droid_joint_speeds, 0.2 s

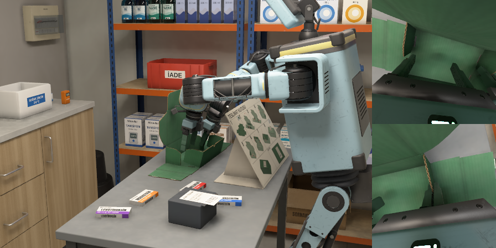R joints 104 27 -120 98 -121 55 -94, 523 -133 37, 39 1 -92, 2 -100 0, 2. L joints 98 13 -103 83 74 -72 77, 516 29 72, 20 0 -98, 4 -100 1, 89. Torso joints 493. Base. Camera -325 1773 641, 43 -87 -24, -90 -44 -1

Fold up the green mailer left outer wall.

[0.00, 0.00, 0.00, -0.02, 0.00, -0.01, -0.01, 1.00, 0.17, 0.32, 0.30, 0.49, 0.85, -0.40, -0.27, 0.35, -0.002, 0.000, 0.000, 0.00]
